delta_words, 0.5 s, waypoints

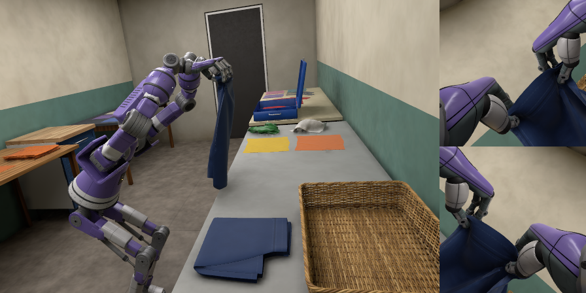R -1 108 1344, 62 79 -2, 79 -61 8, 1, tips 15 39 125, 20 56 126, 4 55 126, -13 49 122. L 25 106 1468, 58 78 -23, -68 62 39, 0, tips 15 -40 123, 19 -54 125, 5 -53 125, -13 -48 122. Base. Camera 608, -3 28 96, 99 12 0

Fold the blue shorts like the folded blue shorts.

R left 2 up 1 away 1 tipaway 0 close 1t501513495i500490496m501495498r500500500 L left 2 up 1 tipaway 0t503478490i501515494m500507496r500500500 B501500500
